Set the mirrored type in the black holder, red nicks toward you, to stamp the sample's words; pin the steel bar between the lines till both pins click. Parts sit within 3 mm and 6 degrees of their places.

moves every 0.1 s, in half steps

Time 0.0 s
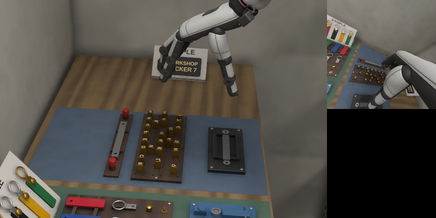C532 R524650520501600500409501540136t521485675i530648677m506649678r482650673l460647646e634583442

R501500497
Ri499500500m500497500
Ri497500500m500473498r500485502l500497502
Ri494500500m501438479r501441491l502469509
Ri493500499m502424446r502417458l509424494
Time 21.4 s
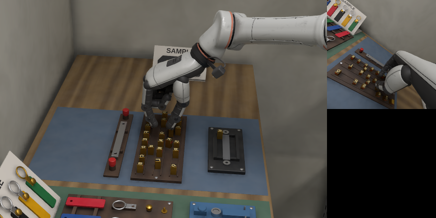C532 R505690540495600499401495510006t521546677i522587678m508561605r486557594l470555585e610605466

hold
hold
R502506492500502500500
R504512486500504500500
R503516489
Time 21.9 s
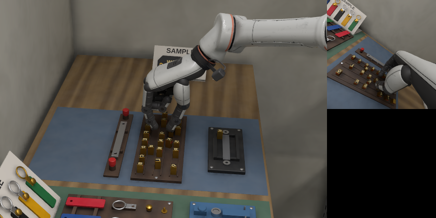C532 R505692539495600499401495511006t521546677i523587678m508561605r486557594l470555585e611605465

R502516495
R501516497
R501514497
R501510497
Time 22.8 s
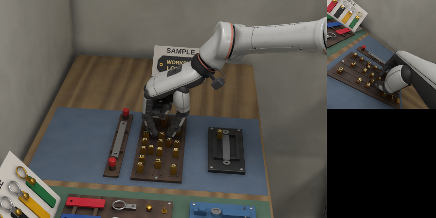C532 R505696538495600499401495511006t521547677i523587678m508561605r486557594l470555585e610605466

Rt500506500
Ri500496500
Rt500500499i500499499
Rt501505498i501494498m500500498r500500498l500500498
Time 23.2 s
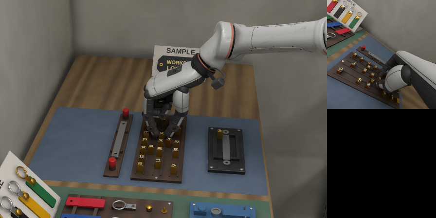C532 R505696538495600499401495512000t521551677i523584678m508561605r486557594l470555585e610605466

Rt501510496i501490496m500500495r500500496l501500496
Rt501512497i501490497r500500496
R501496497m501500495r500500496l501501496
R502478499m501500496r500500496l501501496
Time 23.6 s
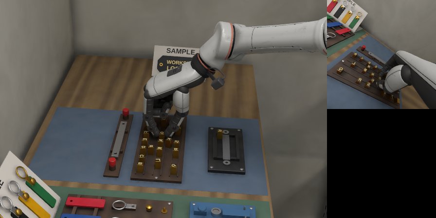C532 R505696538495600499401495512000t521552676i523582677m508562600r486557589l470556580e610605466

R508458498i501490497m501500496r500500496
R533452497m500500496r500501496l500501497
R560458496m500500496r499501496l500501497
R580474496m500500496r499501496l500501497
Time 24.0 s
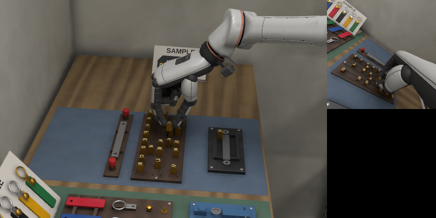C532 R511687538494600500401494512000t521552676i523582678m509562595r486558584l470557576e615604461

R592492496499498498500m500500496r499501497l500501497
R596502499
R596504499m500501497r500502498l500501498
R588510497500498496500
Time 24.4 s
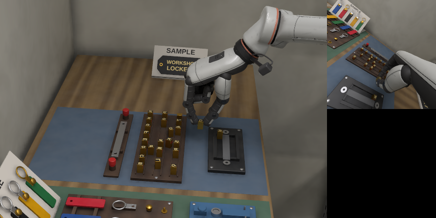C532 R531686538494600500401494511000t521552676i523582678m509563591r486559581l469559573e623603452

R576518496
R545528498m500501499r499502499
R515534498
R503524496
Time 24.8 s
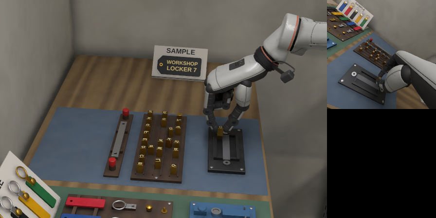C532 R542692538495600500401495510000t521552676i523582678m509564589r485561580l469559572e624603449

R501508497
hold
hold
R502506499500504500500
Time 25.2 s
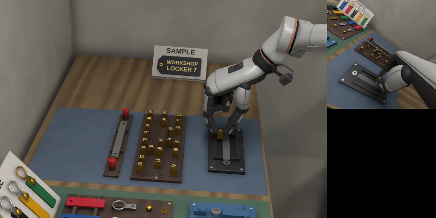C532 R542693537496600499401496510000t521552676i523582678m509564589r485561580l469559572e624603449

R503510501498506501500
R501508502
R498506501500502500500
R500508500
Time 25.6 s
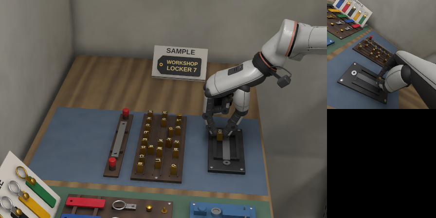C532 R542695538496600499401496513000t521552676i523582678m509564589r485561580l469559572e624603450

R502508499
R503506501
R503502501
hold
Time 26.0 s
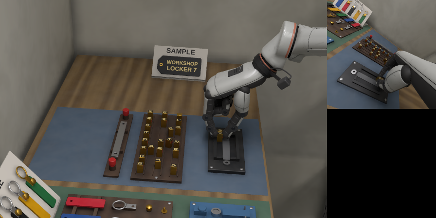C532 R542696539495600499401496513000t521552676i523582678m509564589r485561580l469559572e623603451

R502500499
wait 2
Rt501508498i501493498
Rt500503499i500498499
Rt500499500i500501500
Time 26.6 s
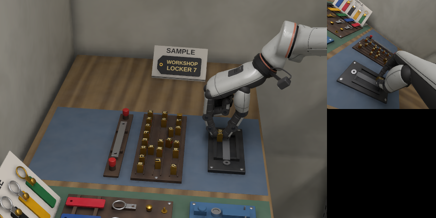C532 R542696539495600499401496513000t521552676i523583678m509564589r485561580l469559572e623603451

Rt500499500i500501500
Rt500498500i500501500
Rt500498500i500501500
Ri500501500
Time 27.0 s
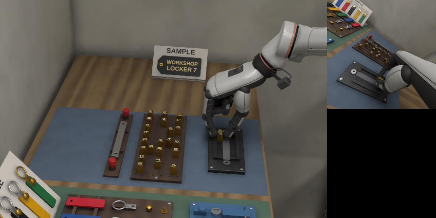C532 R542696539495600499401496513003t521550676i523585678m509564589r485561580l469559572e623603451

hold
R501496497t500498500m500498504r500498503l501498503
R501476497i499500500m500497506r501499505l500498505
R496458493i499501500m500498511r501496507l501496506
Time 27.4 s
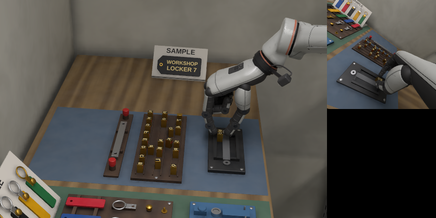C532 R542694539495600499401496513005t521548676i523586678m510562593r486559583l469557575e624603450

R470456480m500501507r501498508l500498507
R443466463500498500500m500500505r500499506l500500505
R424482451501496502500m499500503r499501505l501501504
R419494447501496502500m499500503r499500503
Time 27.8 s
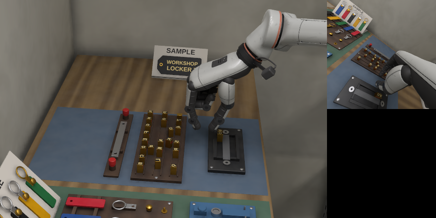C532 R529687531496600499401496512005t521547676i522586678m509561601r486558592l469556582e625603449

R420500448501496502500m499500503r500500503l501500502
R424504451m500500503l500500502
R444516462500498504500m500500503r500500501
R468524477
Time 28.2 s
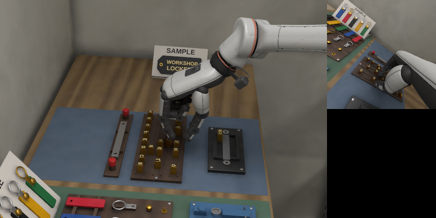C532 R515689523496600499401496509005t521547676i522587678m509561605r486557594l469556585e623603452

R487518489499498503500
hold
R501500497501500502500
hold
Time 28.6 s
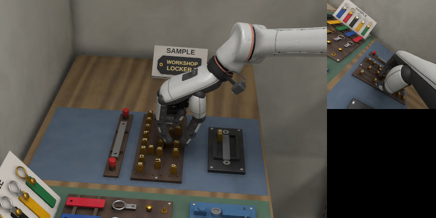C532 R513691522495600499401495509005t521547676i522586678m509561605r486557594l469556585e622603453

hold
R502512492500502500500
R502524487500504500500
R501524490
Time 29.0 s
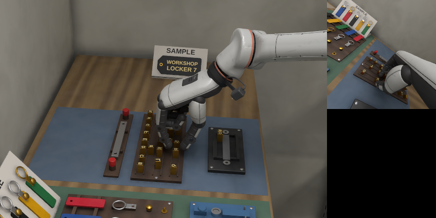C532 R513694521495600499401495511005t521547676i522586678m509561605r486557594l469556585e622603452

R501516493
R502510495
R502506495
R501504497
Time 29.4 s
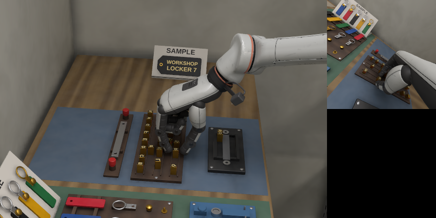C532 R514696520495600499401495511005t521547676i522586678m509561605r486557594l469556585e622603452

hold
hold
Rt500502500i500498500
Rt500504500i500496500
Rt500504500i500496500
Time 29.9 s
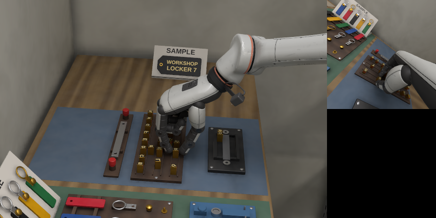C532 R513696520495600499401495511002t521550676i522584678m509561605r486557594l469556585e622603453

Rt500504500i500495500
Rt500501500i500498500
Rt501505498i501494498m500500498r500500498l501500498
Rt502510496i502490496m500499495r500500496l501501496
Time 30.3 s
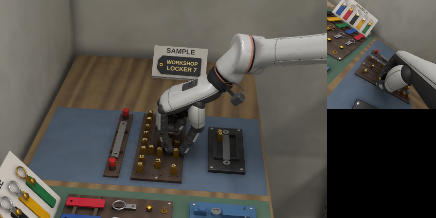C532 R513696520495600499401495511000t521550676i523582678m509562604r486557593l470556583e622603453

Rt502512496i502489496r500500496
R501494497t501512497m500500495r500500496l501501496
R503474498t501512497m500500495r500500496l501501497
R510454501r500500496l501501497
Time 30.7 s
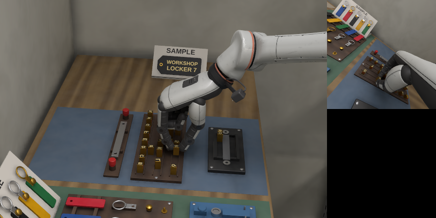C532 R514692521495600500401495511000t521551676i523581678m509561598r486557587l470557579e623603452

R536454514m500500496r500501496l500501497
R563464531m500500496r500501496l500500497
R583480541499500498500m500500496r500501496l500501497
R589496544m500500496r499501496l500501497
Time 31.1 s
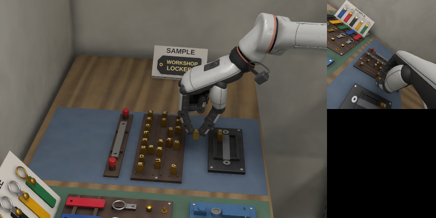C532 R528686528494600499401494511000t521551676i523581678m509562593r486558582l470559575e626603447

R589508544
R579516538500498496500m500501497r499502498l500501498
R549528523
R517536506m500502498r500502499
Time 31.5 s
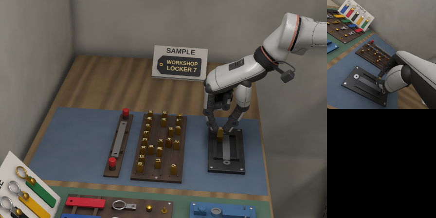C532 R541690534495600499401495510000t521551676i523581678m509563590r485560580l469560572e626603446

R503526498
hold
hold
R501500497
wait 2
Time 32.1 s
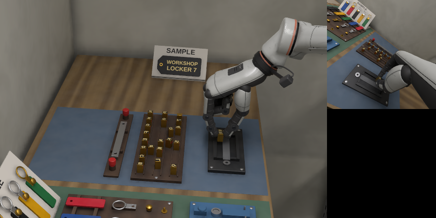C532 R542693534496600499401496510000t521551676i523581678m509564589r486561580l469560572e625603447

R501506502500504500500
R502510503500506500500
R501508502
R498504501
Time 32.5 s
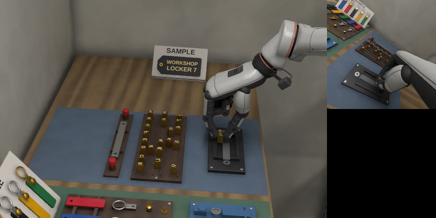C532 R542694535496600499401496512000t521551676i523581678m509564589r486561580l469560572e625603448

R500506500
R502508499
R502506499
R501502502
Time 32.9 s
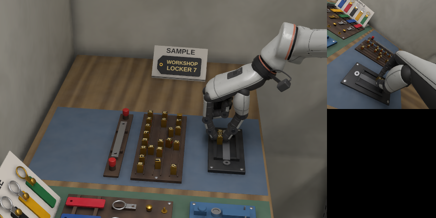C532 R542696536496600499401496512000t521551676i523581678m509564589r486561580l469560572e625603449

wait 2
Rt501509498i501492498
Rt500503499i500497499
Rt500499500i500501500
Rt500499500i500501500
Rt500498500i500502500
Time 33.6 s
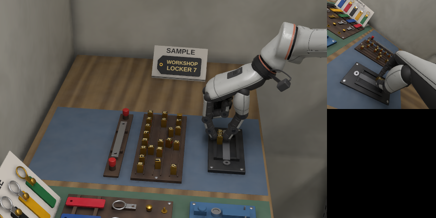C532 R542696536496600499401496512002t522550677i523583678m509564589r486561580l469560572e624603449

Ri500502500
hold
Rt500499500m500499502r500499502l500499502
R501496497t500498500i499501500m500500503r500498506l500500504
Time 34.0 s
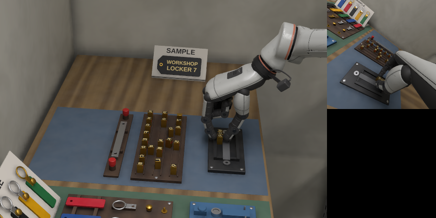C532 R542696536496600499401496512005t521548677i523585678m509563590r486560581l469559573e624603449

R501476497i499501500m500498510r500498505l500498505
R497458499i499501500m500499506r500498509l501497508
R472456516m499499510l501498505
R445468533m499500507r500499506
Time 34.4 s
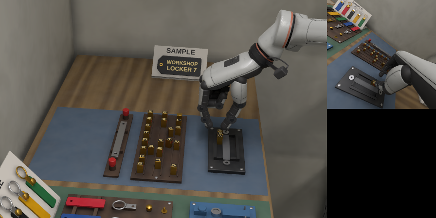C532 R537688539496600499401496512006t521547677i522586678m509561600r486557591l469557581e624603449

R426484544499498498500m500500507r500500503l501500502
R420494550r500500502
R418500551502500499500m500500502l500500502
R420500550502500499500r500500501l500499502
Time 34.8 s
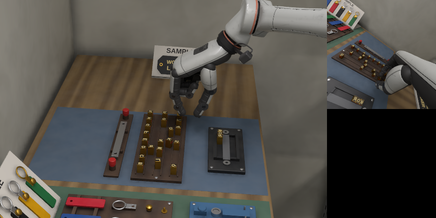C532 R520687551499600498401499511006t521547677i522586678m509562605r486557593l469557583e614605465

R420500550
R420500550503500501500
R419500548
R424504545
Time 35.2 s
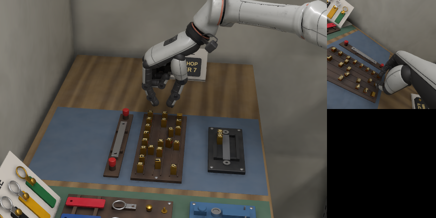C532 R505687561500600498401501511006t521547677i522586678m509561606r486557594l469556584e601611480

R447516532
R470526519501500502500
R488518507
hold
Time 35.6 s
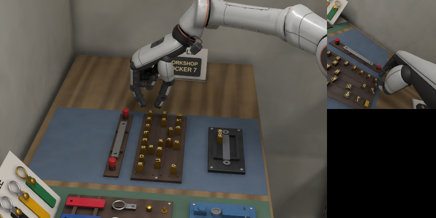C532 R496691566500600498401501511006t521547677i522586678m509561606r486557594l469555584e595615487

hold
hold
hold
R501512493
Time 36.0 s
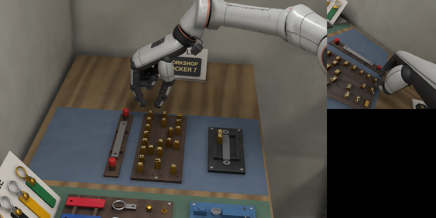C532 R496691566500600499401500511006t521547677i522586678m509561606r486557594l469555584e595615487

R500522488
R500524488
R502516492
R502510495
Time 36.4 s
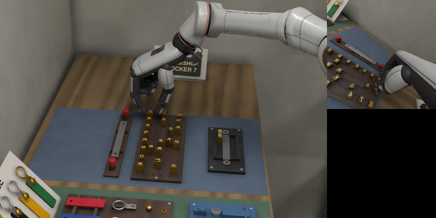C532 R496696564500600499401500511006t521547677i522586678m509561606r486557594l469555584e595615486

R501506497
hold
hold
Rt500503500i500497500
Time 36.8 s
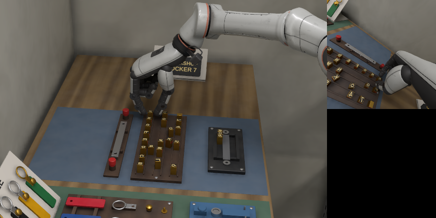C532 R496697565500600499401500511006t521547677i522586678m509561606r486557594l469555584e595615486

Rt500505500i501495500
hold
Rt500504500i501495500
Rt500502499i500497499
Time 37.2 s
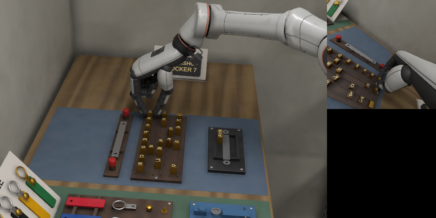C532 R496696565500600499401500511001t521550677i523582679m509561606r486557594l469555584e595615486

Rt501507497i501493497m500500497r500500497l501500498
Rt501512496i502489496m500499495r500500496l501501496
Ri502489496r500500496
R501494497m500500495r500500496l501501496
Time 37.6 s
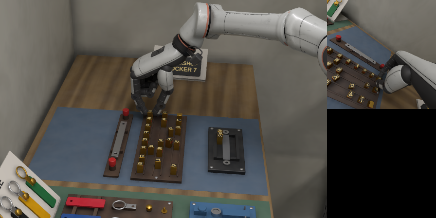C532 R496696565500600499401500511000t522551676i523581678m509561601r486557590l470556581e595615486

R503474496m500500495r500500496l501501497
R508452491r500501496l501501497
R534450474m500500496r500501496l500501497
R561462454m500500496r500501496l500500497
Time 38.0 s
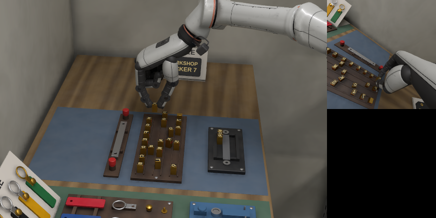C532 R501688561500600499401500511000t521551676i523581678m509561595r486558585l470558576e598612483

R578478440m500500496r499501496l500501497
R585492436m500500496r499501496l500501497
R587502435
R586502433m500501497r500502498l500501498
